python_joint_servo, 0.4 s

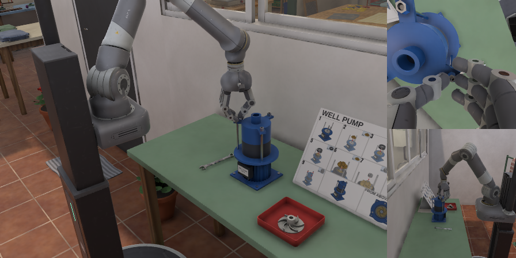R joints -33 35 -68 121 25 62 133, 471 -173 264, 0 0 -100, -88 47 0, 7, tips 0 -15 175, 30 10 176, 0 15 178, -30 12 176. Torso joints 841. Camera -329 -1245 891, 44 78 -45, 85 -53 -8
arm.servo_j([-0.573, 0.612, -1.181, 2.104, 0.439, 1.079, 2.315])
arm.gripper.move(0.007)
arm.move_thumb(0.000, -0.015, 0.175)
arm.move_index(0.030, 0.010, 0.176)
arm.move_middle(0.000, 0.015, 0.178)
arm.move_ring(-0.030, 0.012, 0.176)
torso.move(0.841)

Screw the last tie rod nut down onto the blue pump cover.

arm.servo_j([-0.570, 0.615, -1.178, 2.103, 0.442, 1.078, 2.314])
arm.gripper.move(0.010)
arm.move_thumb(0.000, -0.017, 0.175)
arm.move_index(0.030, 0.013, 0.176)
arm.move_middle(0.000, 0.018, 0.178)
arm.move_ring(-0.030, 0.015, 0.176)
